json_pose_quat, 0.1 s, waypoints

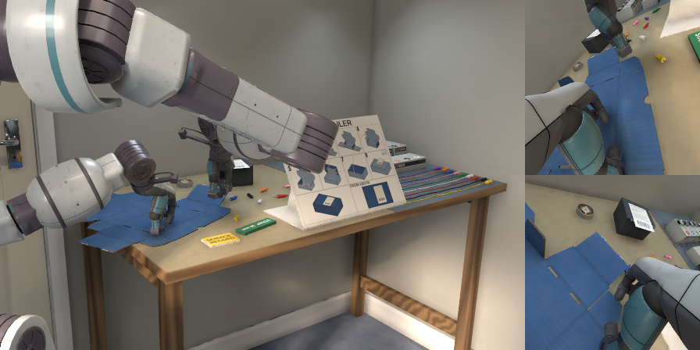R 752 -240 46, -23 2 -97, 97 -10 -23, 25, tips 24 26 133, 25 88 134, 9 54 93. L 598 -120 0, 2 -1 -100, -100 3 -2, 27, tips 25 -27 132, 25 -94 133, 8 -54 93. Base. Camera -805 -580 557, 96 13 -26, 14 -99 1
{"right": {"position": [0.752, -0.240, 0.046], "rotation": [0.083, -0.737, -0.667, 0.078], "gripper": 0.025, "thumb": [0.024, 0.026, 0.133], "index": [0.025, 0.088, 0.134], "middle": [0.009, 0.054, 0.093]}, "left": {"position": [0.598, -0.120, 0.000], "rotation": [0.002, -0.695, 0.719, -0.009], "gripper": 0.027, "thumb": [0.025, -0.027, 0.132], "index": [0.025, -0.094, 0.133], "middle": [0.008, -0.054, 0.093]}, "base": [0.000, 0.000, 0.000]}

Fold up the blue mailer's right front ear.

{"right": {"position": [0.762, -0.243, 0.049], "rotation": [0.083, -0.736, -0.668, 0.078], "gripper": 0.026, "index": [0.025, 0.090, 0.135], "middle": [0.008, 0.054, 0.093]}, "left": {"position": [0.595, -0.118, -0.016], "rotation": [-0.003, -0.695, 0.719, 0.003], "gripper": 0.029, "thumb": [0.025, -0.026, 0.134], "index": [0.025, -0.093, 0.136], "middle": [0.008, -0.054, 0.092]}}
